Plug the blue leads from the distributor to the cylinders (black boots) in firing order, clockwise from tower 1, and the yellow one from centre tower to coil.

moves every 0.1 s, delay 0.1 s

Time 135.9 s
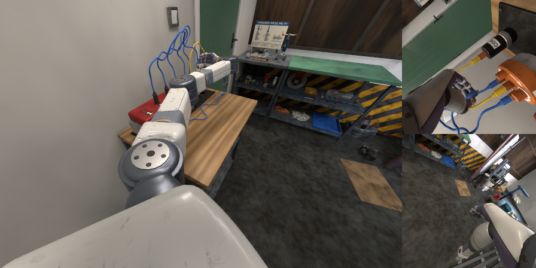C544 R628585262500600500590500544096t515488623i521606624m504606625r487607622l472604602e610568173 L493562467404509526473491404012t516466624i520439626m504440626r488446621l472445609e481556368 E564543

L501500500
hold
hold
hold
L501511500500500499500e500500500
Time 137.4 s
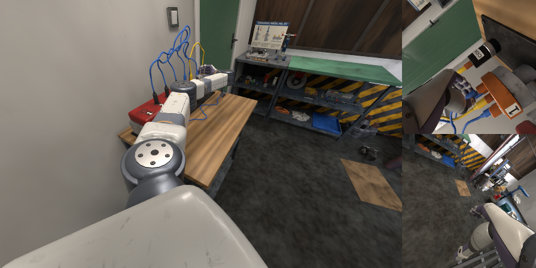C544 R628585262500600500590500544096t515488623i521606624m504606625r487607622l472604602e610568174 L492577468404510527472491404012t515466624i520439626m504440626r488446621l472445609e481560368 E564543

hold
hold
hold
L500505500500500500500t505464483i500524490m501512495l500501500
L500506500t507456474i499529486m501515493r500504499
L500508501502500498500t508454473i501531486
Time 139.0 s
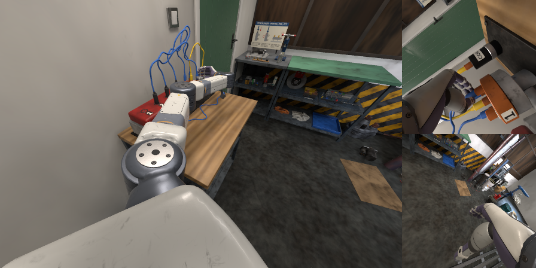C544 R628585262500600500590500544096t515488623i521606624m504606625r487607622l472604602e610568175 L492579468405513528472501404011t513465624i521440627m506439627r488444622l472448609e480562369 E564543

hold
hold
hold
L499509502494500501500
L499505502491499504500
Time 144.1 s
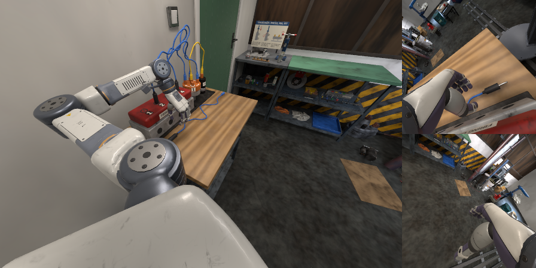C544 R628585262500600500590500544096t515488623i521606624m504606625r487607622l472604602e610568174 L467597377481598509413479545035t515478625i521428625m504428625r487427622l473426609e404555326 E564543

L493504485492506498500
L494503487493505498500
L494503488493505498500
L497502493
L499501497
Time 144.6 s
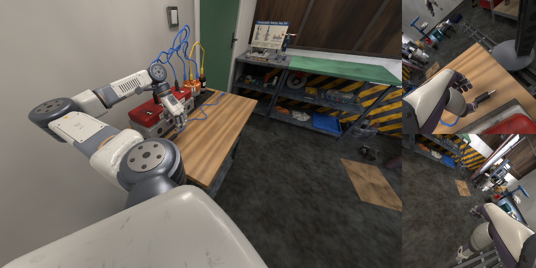C544 R628585262500600500590500544096t515488623i521606624m504606625r487607622l472604602e610568174 L464599370485599499417488554035t515478625i521428625m504428625r487427622l473426609e403556324 E564543

hold
hold
L500511502501500501500
L500521503501500503500
L500526503502500504500
L500524502502500503500e501505501
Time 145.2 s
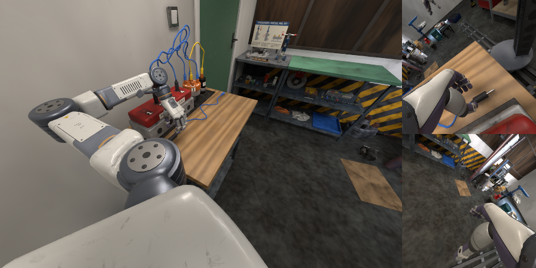C544 R628585262500600500590500544096t515488623i521606624m504606625r487607622l472604602e610568174 L464604370482598500417485554035t515478625i521428625m504428625r487427622l473426609e403556325 E564543

L499521501e501505501
L499517500t500498500r500502500l500502500
L499513500t500493499i500503500m500501500
L501510499499499499500t500499500i500501500m500499500
L503506498498499497500t500493499i500504500m500502500
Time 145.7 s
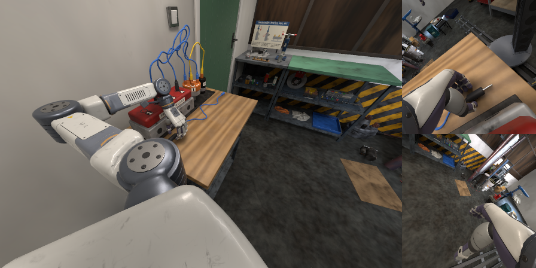C544 R628585262500600500590500544096t515488623i521606624m504606625r487607622l472604602e610568174 L463614371481598501417483554031t515475624i521430625m504428625r487429622l472427609e403557325 E564543

L505503497498500495500t500502500i500501500
L507502497497500494500i500499500
L507502496497500495500i500499500
L507502496497500495500
L506502497497500495500
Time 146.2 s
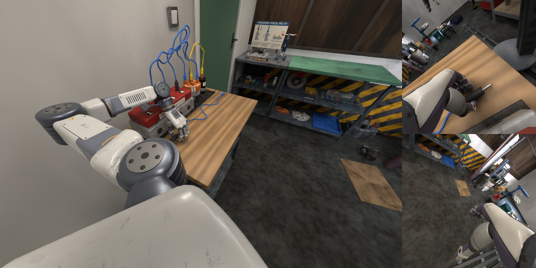C544 R628585262500600500590500544096t515488623i521606624m504606625r487607622l472604602e610568174 L467616369489599496416493554030t515476624i521430625m504432625r487429622l472427609e403559325 E564543

L504502498m500498501
hold
Lm500497502
Lt500495500i500505500m500502501r500505500l500505500
Lm500503501
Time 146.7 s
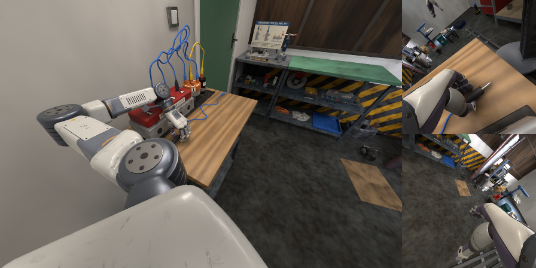C544 R628585262500600500590500544096t515488623i521606624m504606625r487607622l472604602e610568174 L468616368493600494416497554030t515476624i521431625m504433624r487429622l472428609e403560325 E564543

Li500505500m500504501r500505500l500505500
Lt500496500i500505500m500504500r500505500l500505500
Lt500496500i500505500m500504500r500505500l500505500
Lt500501500i500501500m500504500r500505500l500505500
Lm500504501r500505500l500505500
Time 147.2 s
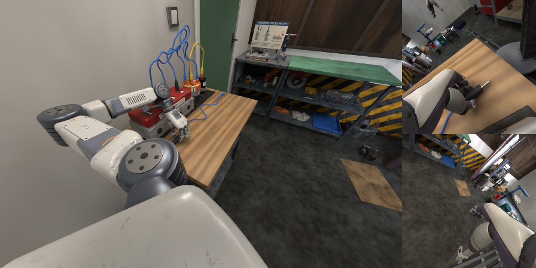C544 R628585262500600500590500544096t515488623i521606624m504606625r487607622l472604602e610568174 L469616368493600494416497554018t515471625i521437626m504438625r487438622l472436609e403560325 E564543

Lt500498499i500503499m500499500r500505500l500505500
Lt501484496i500509497m500500499
Lt502473491i499514495m500503498
Lt503467486i499518493m500507497
Lt504469487
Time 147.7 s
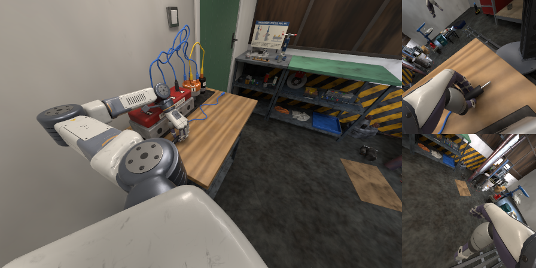C544 R628585262500600500590500544096t515488623i521606624m504606625r487607622l472604602e610568174 L468616368493600494416497554015t515469624i521438625m504439624r487444622l472442609e403560325 E564543

Lm500508497
Lt504471488i499519493
hold
L500499501
L500489501
L501478501
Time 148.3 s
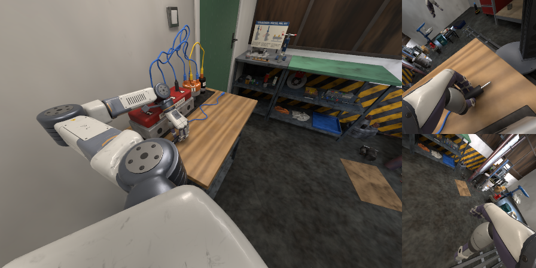C544 R628585262500600500590500544096t515488623i521606624m504606625r487607622l472604602e610568174 L468615368492600494416497554015t515468624i522438626m504439625r487444622l472442609e403560325 E564543

L501470500501499501500
L501466501503496503500e500496500
L501466502505492505500
L502468503507488507500
L501471503509486509500
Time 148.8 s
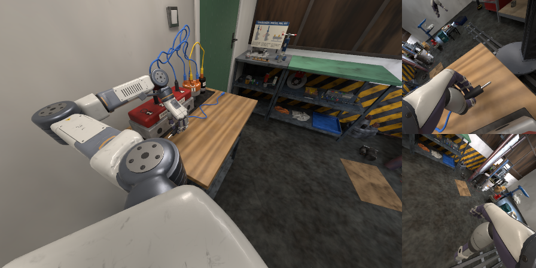C544 R628585262500600500590500544096t515488623i521606624m504606625r487607622l472604602e610568174 L469599369488599499412490547015t515468624i522438626m504439625r487444622l472442609e402556324 E564543

L501474504510486509500
L501475504510485509500
L501476504509485509500
L501476504509485510500
L501476504510486510500e503489505
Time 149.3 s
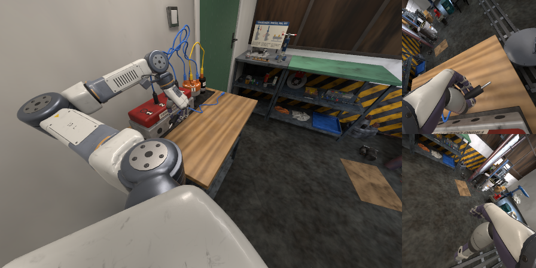C544 R628585262500600500590500544096t515488623i521606624m504606625r487607622l472604602e610568174 L468585372470595510407469519015t515468624i522438626m504438625r487443622l472442609e402549323 E564543

L501476504510486509500e505490507
L501476504510485509500e506488508
L501477504509485509500e508486510
L501477504510486509500t506471488m501510496e508486510
L500478504510486510500e508482509
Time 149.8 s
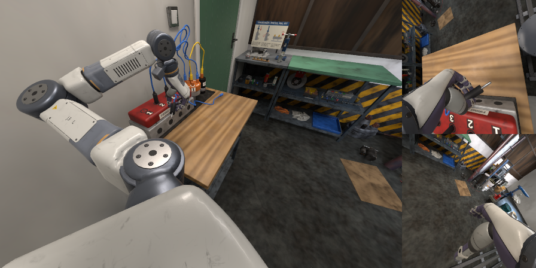C544 R628585262500600500590500544096t515488623i521606624m504606625r487607622l472604602e610568174 L468572374451586515413453487015t514468624i522438626m504438625r487443622l472442609e405543328 E564543

L498479504510486510500e507472503
L497481504511486509500e506464496
L496482504512487509500e506467495
L494485504511487509500e507472496
L492487504512487509500e507470492
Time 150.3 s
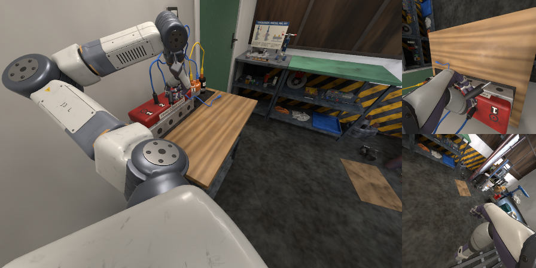C544 R628585262500600500590500544096t515488623i521606624m504606625r487607622l472604602e610568174 L466562376434573516429444457015t515468624i522438626m505438625r487443622l472442609e409528327 E564543

L490489504513488510500e507472491
L489490503513489510500
L487493503513489509500
L486496504514490509500
L484498504514490510500
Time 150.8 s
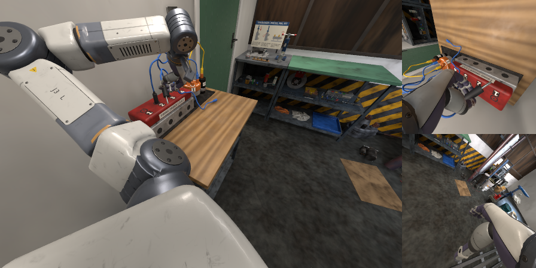C544 R628585262500600500590500544096t515488623i521606624m504606625r487607622l472604602e610568174 L460556378419557515451447431015t515468624i522438626m505438625r487443622l472442609e412517324 E564543

L483499503514490510500
L481501502515491510500
L480504502515492510500
L478506503515492510500
L478506503515492510500
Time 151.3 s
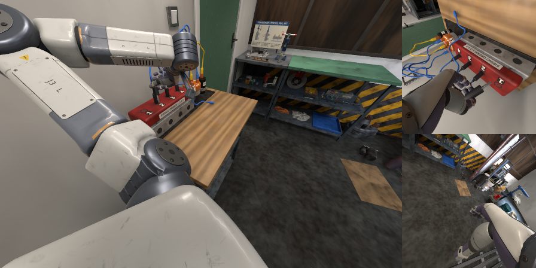C544 R628585262500600500590500544096t515488623i521606624m504606625r487607622l472604602e610568174 L450556379408537513472461412015t515468624i522438626m505438625r487443622l472442609e414511321 E564543

L478506503515492510500
L478506503515492510500
L477507503515493510500
L478507503515493509500i498520492
L481505503513494508500
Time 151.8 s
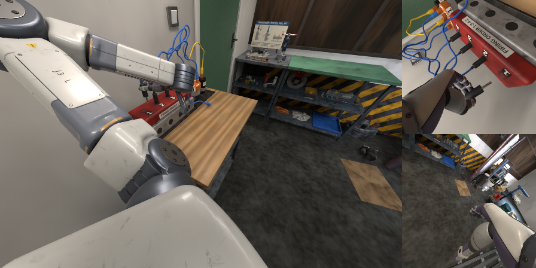C544 R628585262500600500590500544096t515488623i521606624m504606625r487607622l472604602e610568174 L437558381402517506491484402015t515468624i522438626m505439625r487443622l472442609e417507322 E564543

L486504502510495506500
L492502501506497504500t506472489
hold
hold
hold
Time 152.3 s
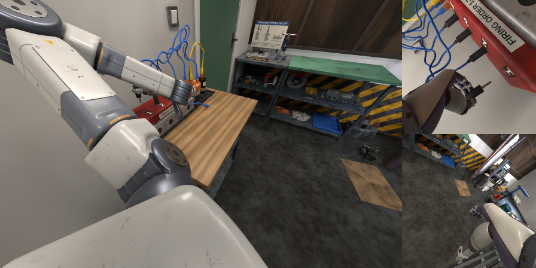C544 R628585262500600500590500544096t515488623i521606624m504606625r487607622l472604602e610568174 L432559381400508502498496400015t516468624i522438626m505439625r487444622l472442609e419507325 E564543

hold
hold
hold
L500508500498500499500
L501516500497500498500
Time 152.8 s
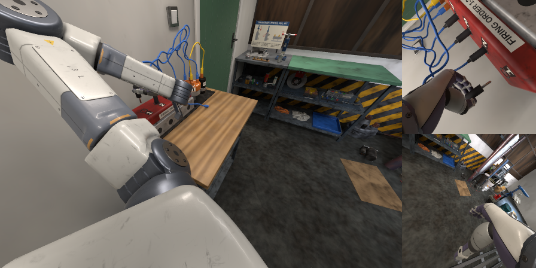C544 R628585262500600500590500544096t515488623i521606624m504606625r487607622l472604602e610568174 L432559381400509502498495400014t517468624i522438626m505439625r487444622l472442609e419507325 E564543

L501519500497500498500e505502510
L501517500497500498500e510496509
L501510500e508495505
hold
hold
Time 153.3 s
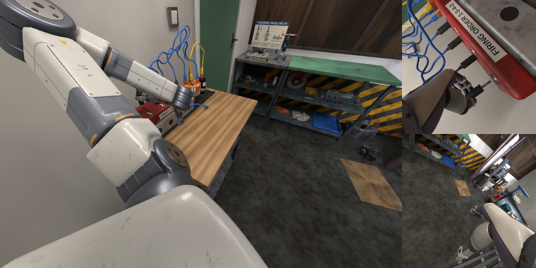C544 R628585262500600500590500544096t515488623i521606624m504606625r487607622l472604602e610568174 L433568381401511501497490400014t517468624i522438626m505439625r487444622l472442609e422507329 E564543

hold
L500504499499500500500
L500508499498500500500
L499508500t503472489
L497505502
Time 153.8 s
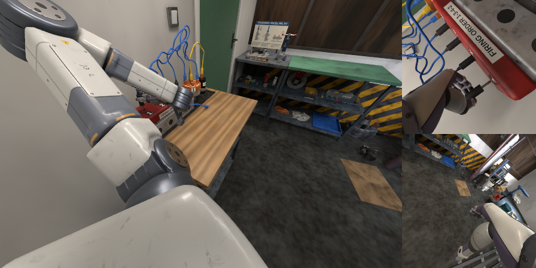C544 R628585262500600500590500544096t515488623i521606624m504606625r487607622l472604602e610568174 L433569381401511501497489401014t517468624i522438626m505439625r487444622l472442609e422508330 E564543

L498505501
L500505500
hold
hold
hold
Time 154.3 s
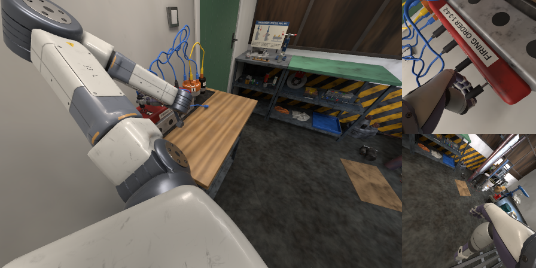C544 R628585262500600500590500544096t515488623i521606624m504606625r487607622l472604602e610568174 L432572381401511501497489401015t517468624i522438626m505439625r487444622l472442609e423508330 E564543

L500506499t504467485i498523490m500510495e506497504
L500512499500500499500t505458477i498529486m500513493e512495508
L500514500t506457475e510498508
L500514500t509455475i502530486m501515493r500502500l500502500
L499513500499500498500t508456475i500531485
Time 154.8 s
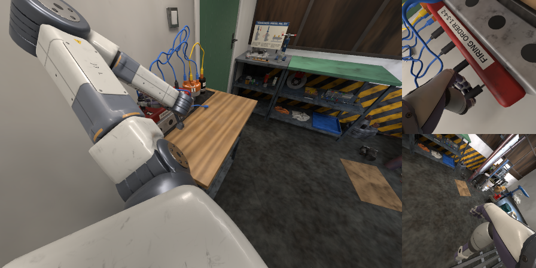C544 R628586262500600500590500544096t515488623i521606624m504606625r487607622l472604602e610568174 L432575382401511501497490401014t514467623i520438626m503439624r487444622l472442609e426507334 E564543

L499516500t508455473i500529487m501514495
L499519500
L499521501497500498500r501507497
L499514501498500498500
hold
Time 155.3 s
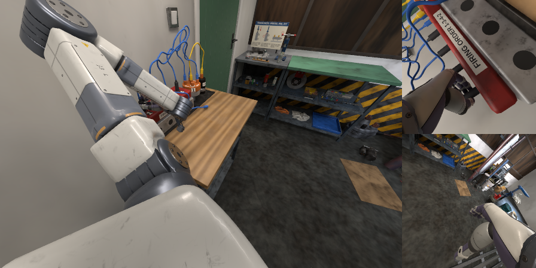C544 R628586262500600500590500544096t515488623i521606624m504606625r487607622l472604602e610568174 L432578382401512501498491400014t512466623i519437626m502438625r487445622l472444609e426509336 E564543

Lt510454473i500532486m502517493r501508497l500501500
hold
hold
L499503501497500500500i499533485l500501500
L500496501497500501500
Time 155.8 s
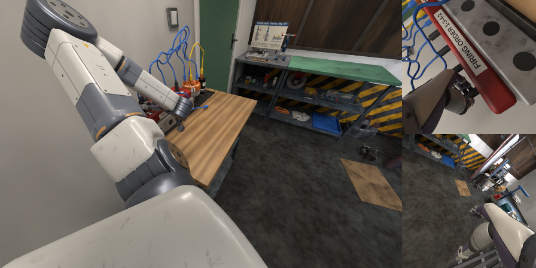C544 R628586262500600500590500544096t515488623i521606624m504606625r487607622l472604602e610568174 L432578382401513501498491400014t512466623i520437627m502439626r487445622l472445609e426509336 E564543

L500495500
Lt508452471m502517492r502507497l501501500
hold
hold
hold
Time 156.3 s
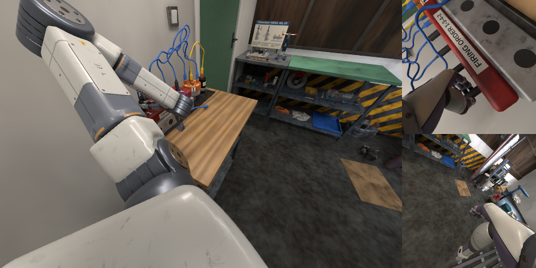C544 R628585262500600500590500544096t515488623i521606624m504606625r487607622l472604602e610568173 L432577381401512501498488401013t515467624i522437627m503439626r488446622l473446609e426508334 E564543

L500499500500500500500t506454474i497531486m502516493r500506497
L500500500t504463483i498524490m501510495r500500499l499495501
Lt501490496i499505496m501498498r499488501l499490501
Lt499510500i499492498m500490499r499484500l500483500
Lt499513501i499491499m500489500r500488500l500488499
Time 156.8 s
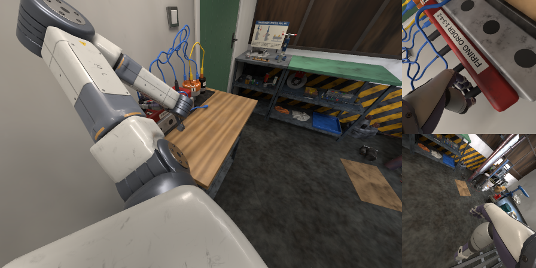C544 R628585262500600500590500544096t515488623i521606624m504606625r487607622l472604602e610568174 L432577381401512501498488401016t516467624i522435626m504437625r487440622l472439610e426508334 E564543

L502500500499500499500t499514501i499492499m500491500r500491499l501492499
L510498499t500506500i499496500m500497500l500494499e506498504
L520496500t500501500i500499500l500496500e514497511
L526494502500500499500i500501500e518497513
L527491506500499497500i500501500e517496510
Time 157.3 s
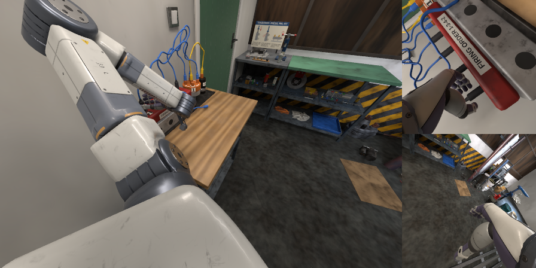C544 R628585262500600500590500544096t515488623i521606624m504606625r487607622l472604602e610568174 L438576381401513501498487401037t515479624i521427625m504428625r487428621l472426609e431507337 E564543

L525487516501498492500t500499500e515491504
L524483526501496487500e515486499
L525481533502495484500e512489499
L528480534503495483500e507498503
L530482531506494483500e511499507
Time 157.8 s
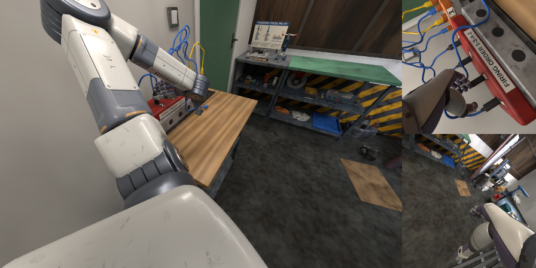C544 R628585262500600500590500544096t515488623i521606624m504606625r487607622l472604602e610568174 L451568393406533495502490401036t515479624i521428625m504428625r487428621l472426609e437503339 E564543

L530484526508493485500e517498510
L529487519509492488500e523494509
L527491514509492491500e523495508
L524494510509493493500e520498509
L521497509508493493500e520497507
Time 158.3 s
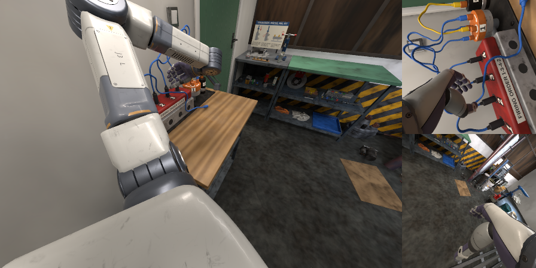C544 R628585262500600500590500544096t515488623i521606624m504606625r487607622l472604602e610568174 L467562404417554490514503401036t515479624i521428625m504428625r487428621l472426609e448501344 E564543

L522501512508492491500e524497508
L525505516509491490500e524504512
L526510519509490488500e520512516
L525515521509489487500
L522519523508489486500
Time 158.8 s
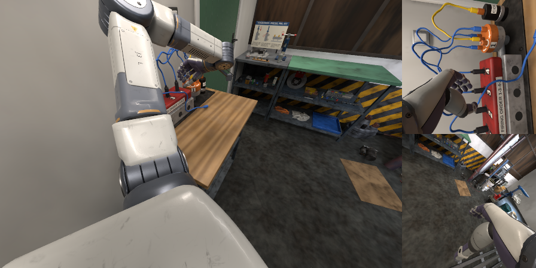C544 R628585262500600500590500544096t515488623i521606624m504606625r487607622l472604602e610568174 L480565412430570487532514406036t515479624i521428625m504428625r487428621l472426609e459505351 E564543

L520522523507490486500
L519524523506491485500
L519526524506490485500
L517527525506490485500
L517529525506491484500
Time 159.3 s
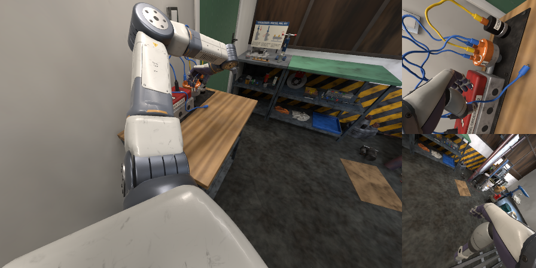C544 R628585262500600500590500544096t515488623i521606624m504606625r487607622l472604602e610568174 L492578424454587485553513416036t515479624i521428625m504428625r487428621l472426609e467516359 E564543

L517529525506491484500
L517528524506491484500
L516527524506491485500
L515526522505491486500
L512521518504493489500
